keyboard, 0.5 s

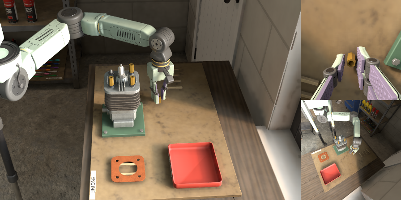R 50 961 1176, 0 100 -1, -91 -1 -42, 20. Base. Camera 1005, 1 64 77, 100 -2 0

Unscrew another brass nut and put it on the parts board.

> r39 w1 e5
